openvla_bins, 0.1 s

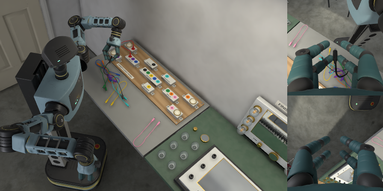R -230 328 1135, -7 61 79, 16 -77 61, 20, tips 19 -18 131, 19 18 131, -19 18 131, -19 -18 131. L -206 -226 1643, -25 96 9, -96 -26 12, 22, tips 19 19 131, 19 -19 131, -19 -11 130, -19 12 129. Base. Camera 1500, 7 -61 -79

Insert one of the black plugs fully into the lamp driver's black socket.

128 128 128 128 128 128 46 128 128 128 128 128 128 128 128 128 128 128 128 119 131 143 124 134 137 48 128 128 128 128 128 128 128 128 128 128 128 128 128 128 128
